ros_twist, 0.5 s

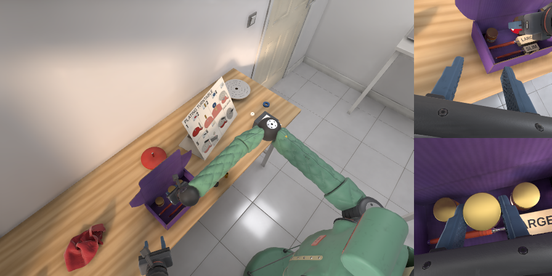R 802 220 88, 63 -1 -78, -1 -100 0, 42. L 638 444 238, 68 -40 -62, -50 -86 0, 51. Base. Camera 385 471 1249, 36 -43 -82, -73 -68 4

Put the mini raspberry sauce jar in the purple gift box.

right_twist: {linear: {x: 0.043, y: 0.000, z: -0.116}, angular: {x: 0.00, y: 0.00, z: 0.00}}
right_gripper: {position: 0.032}
left_twist: {linear: {x: 0.000, y: 0.000, z: 0.000}, angular: {x: 0.00, y: 0.00, z: 0.00}}
left_gripper: {position: 0.051}
cmd_vel: {linear: {x: 0.000, y: 0.000}, angular: {z: 0.000}}
